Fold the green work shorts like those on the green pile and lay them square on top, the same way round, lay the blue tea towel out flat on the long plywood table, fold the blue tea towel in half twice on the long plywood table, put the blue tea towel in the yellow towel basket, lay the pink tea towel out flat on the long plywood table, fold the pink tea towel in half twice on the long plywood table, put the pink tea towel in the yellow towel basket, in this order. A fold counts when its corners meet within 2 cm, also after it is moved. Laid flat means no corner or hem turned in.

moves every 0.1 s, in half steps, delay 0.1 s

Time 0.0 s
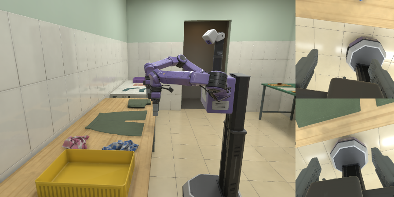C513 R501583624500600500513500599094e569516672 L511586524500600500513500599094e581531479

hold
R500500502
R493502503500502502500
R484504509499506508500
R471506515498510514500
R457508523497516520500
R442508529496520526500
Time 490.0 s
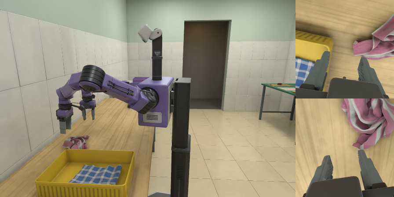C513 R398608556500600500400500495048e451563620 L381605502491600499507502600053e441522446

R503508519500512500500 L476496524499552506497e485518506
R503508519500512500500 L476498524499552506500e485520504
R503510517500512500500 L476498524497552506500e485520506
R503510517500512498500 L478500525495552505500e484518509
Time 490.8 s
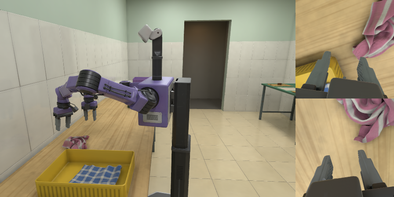C513 R399610561500600500400500508048e453563625 L373605510486599501559508581050e436527449

R499510516500512500500e503508509 L478502523493550505500
R499510516500512500500e503508509 L478504523491550505500
R499512516500512500500e503506509 L478502523491550505500
R500512514500512500500e505508509 L480504523491548505500
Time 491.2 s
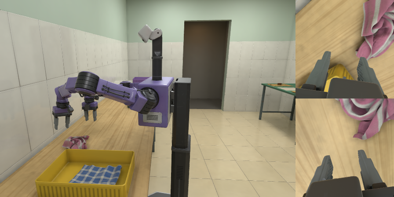C513 R399612564500600500401500515048e454564627 L370605513484599501578512562050e434529452

R498512514500512500500 L480502525493548505497
R498512514500512500500 L480504523493548505500
R496512513500512500500 L480504523493546505500
R496512511500512500500 L482504521493544505500e487520514
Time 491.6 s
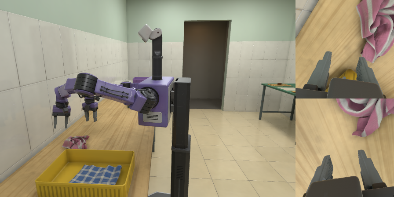C513 R398614566500600500402500521048e454565628 L366605517482598502591516539047e431530455

R498510512500510500500 L484506520493540503500
R498510510500508500500 L485504518493536503500
R499508508500508500500 L487504514495532503500
R499506508 L490502512495528503500
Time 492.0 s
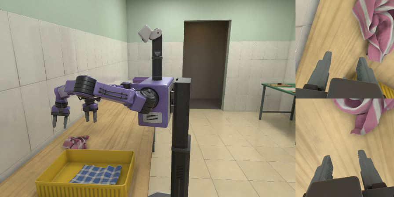C513 R398616568500600500404500526048e455566629 L364606520481598502597519518047e429533457

R499506506500506500500 L492504511495524503500
R499504506 L492502511498520502500
R499504504500504500500 L494502509498516502500
R497504504 L495502505
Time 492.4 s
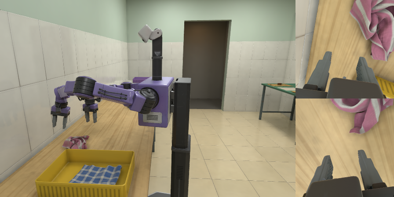C513 R398617569500600500404500529048e455566630 L363607522479598503598520505047e429534459

L497500504498506500500
L498500502500504500500
hold
hold
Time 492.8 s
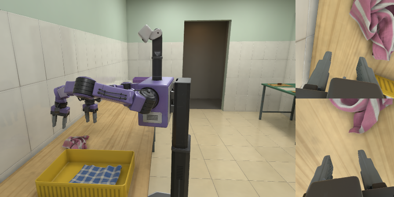C513 R397617569500600500405500530048e455567630 L362607522480598503598520501047e428535460

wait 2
R500500500500504500500
R500500500500506500497 L500502502498502500500
R500502500500512500500 L499506506498504500500
R498502500500518500500 L498510510498508498497
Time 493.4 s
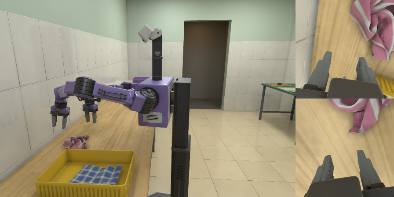C513 R397617569500600500406500533045e455566630 L362607522480598503598520500047e428535460

R498504500500526500500 L496514511499510496500
R496506499500534500500e497496495 L495516515497514495500
R494508499500540500500 L493520517497516495500
R494510499500544500497 L493522519497518495500
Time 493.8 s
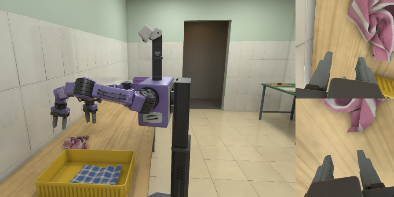C513 R397618569500600500411500545045e455566630 L361609524482598503598518494044e427536462

R494510499502548500500e499496496 L492524521497518493500
R494512499500550500500e499500496 L492524521497520493497
R494512499500550500500e497500493 L494524521497520493500
R494512499500550500500e499498496 L494526521497520493500
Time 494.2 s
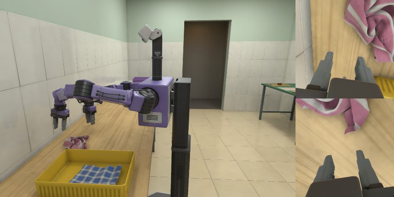C513 R396620569500600500425500566042e455565629 L360613527485599503598515484041e425539466

R494512499500550500500e497498493 L494526521495520493500
R494514497500550500497 L494526521495520495500
R492514497500550500500 L495526519495520495500
R492514499500552502500 L495526519497520495497
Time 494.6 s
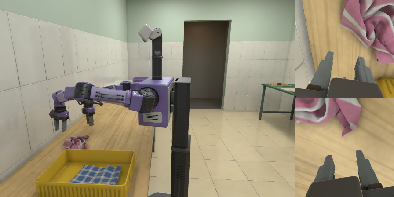C513 R395622568500600500445500584039e454565628 L359617531489599502596511473041e423542471

R492514499500552502500 L495526519497520493500
R492514499500550500500e497498493 L495526519497520493500e493534531
R494516499500550500500e495502491 L497526520497520493500
R494518499500550500500e495502491 L497526520497520493500
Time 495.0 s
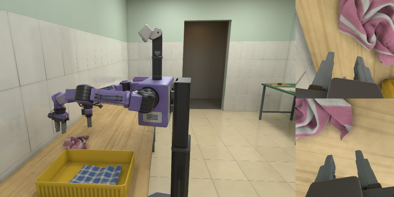C513 R394624568500600500470500595039e454564627 L358621534493600501593507463038e422546476

R492518499500550500497e497502491 L497526518497520493500
R492518499500550500500e497500491 L497528518497520493497
R492518499500550500500e496502489 L497526518497520493500
R492520499500550500500e496502489 L497528518497520493500
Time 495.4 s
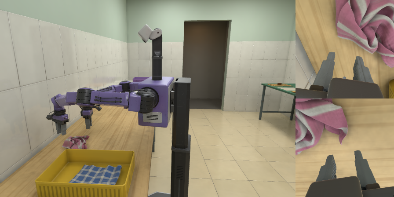C513 R392627568500600500497500600036e453564625 L358625536496600500588503453035e421551482

R492520499500550500500e496502489 L497526518497520493500
R492520499500550500500e499504492 L499528518497520493500
R494520499500548502500 L499526516497518493500
R494518499500544502497 L500524514499516494500
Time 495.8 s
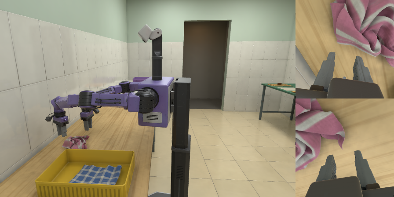C513 R391630568500600500524500597036e453564624 L357629539500600498583499444035e421556488

R496516497500536500500 L500520512499514496500
R496514499500530500500 L500516510499512496500
R496510499500522500500 L499512506
R498506500500514500500 L501508506500506498500
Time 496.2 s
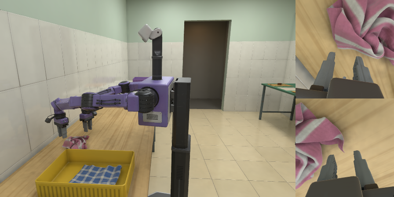C513 R390633568500600500543500590033e452564623 L357633541503600497578496438035e422559494

L500504502
hold
hold
hold
R500500500
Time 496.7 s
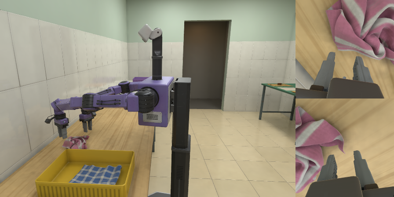C513 R390633568500600500547500588033e452564622 L357633541504600498577496436035e422561496

R500502500 L500504500500498500500
R500504500 L498510500
R500508498 L498514500500496500500
R500508498 L498516500500494502500
R500510498 L498516498500494502500
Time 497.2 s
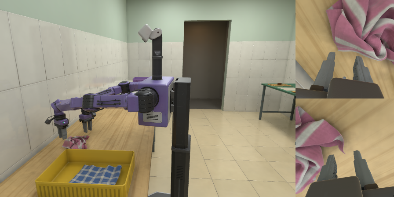C513 R390634567500600500547500588033e452565622 L357635541504600498578496437035e423562497

R500510500 L498514498500494500500
R500510500500498500500 L498514498498494500500
R500510500 L498514498500494500500
R500510498 L498516498500494500500
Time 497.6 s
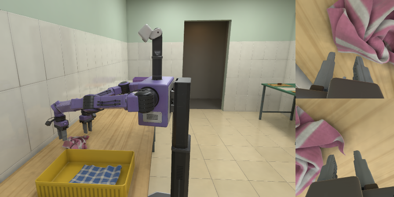C513 R390635567500600500546500589033e452565622 L357637541503600497580496440035e423563497

R500512498500498500497 L498516498500494500500
R498512498 L498516498500494500500
R498512500 L498516500500494500500
R500510500 L498516500500494500500
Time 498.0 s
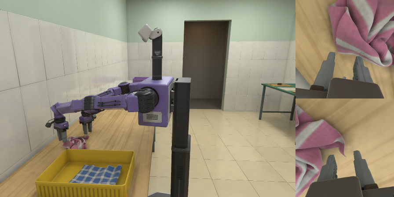C513 R390638567500600500545500589033e452566621 L356640541504600497582496443035e424565499

R500510500e502512500 L498516500500494500500
R500510498500498502500 L498516498500494500500
R500512498 L498516498500494502500
R500514498 L498514498500494502500
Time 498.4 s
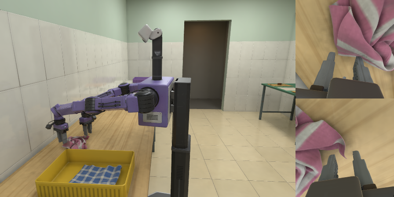C513 R390639567500600500545500589030e452567621 L356642540504600498583496445035e424567500

R500514500500498500500 L500514500500494500500
R500516500 L500514500500494500500
R500516500500498500500 L500512500
R500516498 L498510498500496500500
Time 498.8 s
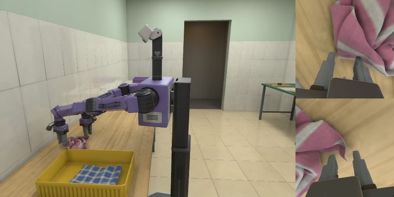C513 R390641567500600500544500590030e452569620 L356644540503600498585496448035e425568501

R500516498500498500500 L498508498
R500516498 L500506500
R500516498500498500497 L500506502
R500514498500498500500 L500506500
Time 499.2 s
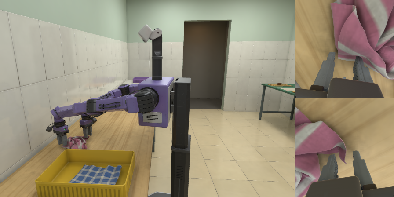C513 R390644567500600500543500590029e452570620 L356646540504600498586496449035e425570503

R500514498 L500508500
L500508500
R500506500 L500510500
L500510500
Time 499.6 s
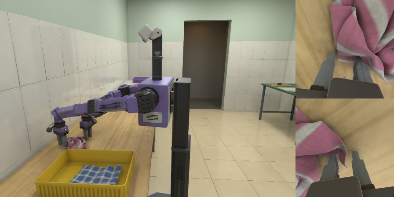C513 R390646566500600500543500590027e452571619 L356647540503600498586496449035e426571504

R500502500 L502510500
L500510500
L500510500
L502510500
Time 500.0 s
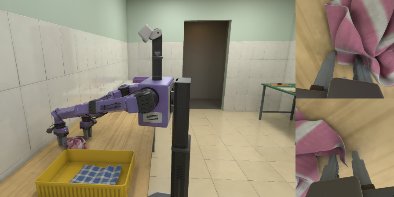C513 R390646566500600500543500590027e452571619 L356649540503600498586496449035e427572506

L502510500e508510514
L502510498
L500500500
hold
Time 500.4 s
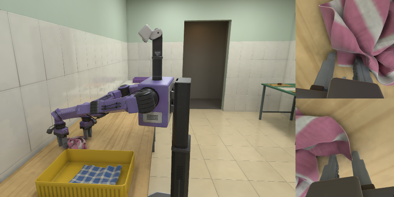C513 R390646566500600500543500590027e452571619 L356649540504600498586496449035e428574508

hold
hold
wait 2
R497504504
R495506505
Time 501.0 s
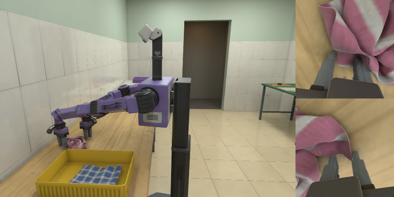C513 R390646566500600500543500591027e452571619 L356649540504600498586496449035e428574508

R492510509
R490510509500500500492
R493508507
R497504506500500500489
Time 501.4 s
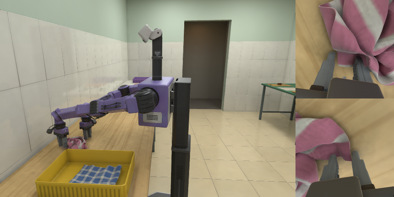C513 R389647567500600500542500591020e452572618 L356649540504600498586496449035e428573508

R499502504
R501500504500500500494
R501500504500500500494
R502500502500500500495
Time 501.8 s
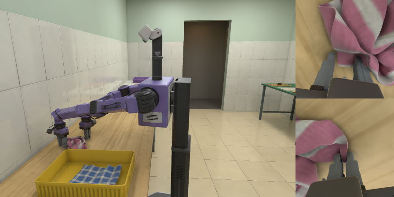C513 R389648568500600500542500591010e452572618 L356649540504600498586496449035e428573507

R502500502500500500495
hold
hold
R500500500
hold
